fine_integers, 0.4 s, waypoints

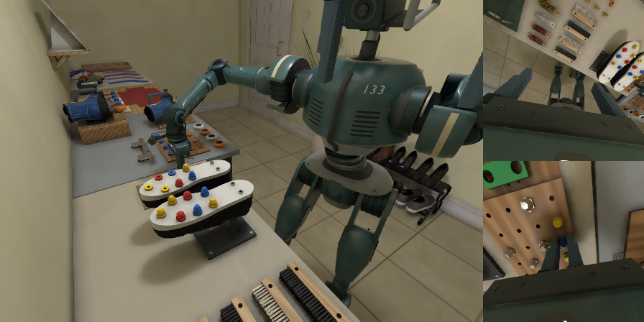R 324 -478 33, 1 0 -100, -27 -96 -1, 15. L 470 152 481, 0 0 -100, 0 -100 0, 110. Base. Camera 728 203 527, -63 -58 -52, -68 74 1
32372,-47849,3336,-31070,4276,-99,1487,47039,15150,48135,-31416,2,-4,11000,0,0,0

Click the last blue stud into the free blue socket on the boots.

37588,-41264,15071,-31024,4157,1,0,47037,15148,48140,-31416,2,-5,11000,-3,-2,0
